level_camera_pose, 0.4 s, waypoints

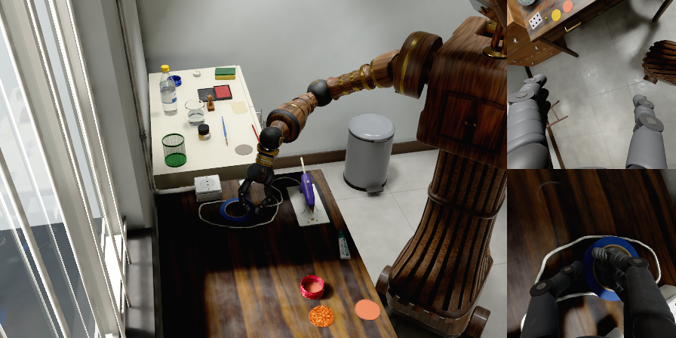R -31 1164 1311, -29 82 -50, -95 -29 8, 20, tips 0 -22 144, 23 10 143, 0 16 147, -23 17 146. L 792 811 924, -36 91 -19, 23 28 93, 126, tips 0 76 145, 23 -74 147, 0 -74 147, -23 -74 147. Camera 1953, -1 61 79, 100 2 0
R492791578471582450405471508020t500500500i500500500m500500500r500500500 L698703481464591481523528593126t500500500i500500500m500500500r500500500

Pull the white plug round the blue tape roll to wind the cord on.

R491779582467585460408480533070t500478500i500532504m500527499r500525500
